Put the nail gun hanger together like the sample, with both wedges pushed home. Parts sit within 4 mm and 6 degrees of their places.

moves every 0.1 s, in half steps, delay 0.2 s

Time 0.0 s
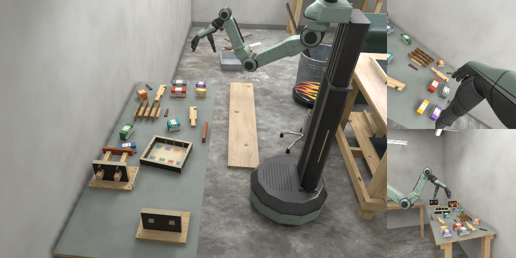C539 R518721736500600500401500513115t519487648i527625649m505626650r484626645e593733714

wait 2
Ri501500500m501500500r500488501
Ri502500500m502500500r500451492
Ri503500500m502500500r502430465
Rm502500500r503443438
Rr503475446
hold
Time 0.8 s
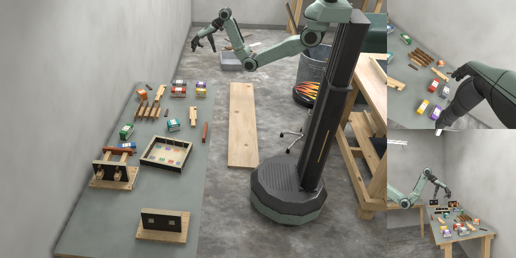C539 R518721736500600500401500513115t519487647i530625649m507626650r486553608e593733714

Rr500500492
Ri500499500
R506506502500498508500t500504501i500494501m500496500
R513516504498496520500t500507501i500491501m500493500
R526526503495494532500t500509501i500489500m500490500
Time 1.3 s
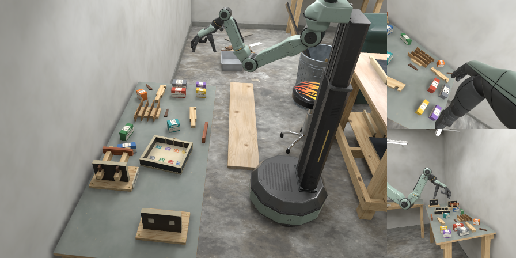C539 R518721736497600500401497512115t520488648i530622650m508625650r486549580e594734714

R539530503492492541500t500510500i500490500m500490500
R548534501492490543500t500510500i500490500m500489500
R555538497492490541500t500510500i500490500m500489500
R560542494493492540500t500510500i500490500m500489500
R567548492492492535500t500510500i500496500m500495500
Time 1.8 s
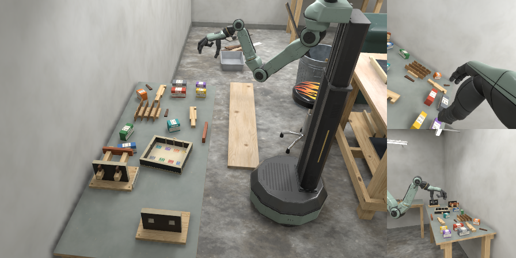C539 R527729736463592493407463506083t520504649i530605650m508608650r486549580e619756712

R582558490495488526500t500504500i500497500m500495500
R588566490499488516500t500503500
R576560491499490510500i500498500m500498500r500500499
R557546491501492504500t500508500i500495500m500496500r500500497
R528526496t499500500i501500500m500499500r500499500
